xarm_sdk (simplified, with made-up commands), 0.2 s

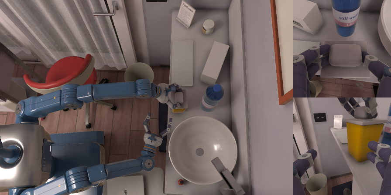R 749 146 80, 37 93 -4, 93 -37 3, 95, tips 0 -57 145, 12 55 147, -12 55 147. L 849 232 150, 69 2 -72, -4 -100 -7, 51, tips 0 40 145, 12 -29 146, -12 -27 146. Camera 746 -169 1416, -4 31 -95, 100 -6 -6
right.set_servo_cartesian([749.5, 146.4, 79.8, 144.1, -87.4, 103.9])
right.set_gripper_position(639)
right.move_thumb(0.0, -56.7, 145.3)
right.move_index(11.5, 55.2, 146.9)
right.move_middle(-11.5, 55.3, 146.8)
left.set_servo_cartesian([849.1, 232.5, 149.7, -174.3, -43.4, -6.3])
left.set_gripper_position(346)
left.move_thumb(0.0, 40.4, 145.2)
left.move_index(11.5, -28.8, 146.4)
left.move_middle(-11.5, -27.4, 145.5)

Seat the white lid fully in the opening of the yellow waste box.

right.set_servo_cartesian([750.1, 146.8, 79.2, 145.1, -87.4, 103.0])
right.set_gripper_position(641)
right.move_thumb(0.0, -56.9, 145.3)
right.move_index(11.5, 55.6, 146.9)
right.move_middle(-11.5, 55.6, 146.8)
left.set_servo_cartesian([848.9, 232.3, 146.5, -174.7, -42.4, -6.1])
left.set_gripper_position(368)
left.move_thumb(0.0, 43.4, 145.2)
left.move_index(11.5, -31.8, 146.3)
left.move_middle(-11.5, -30.4, 145.5)
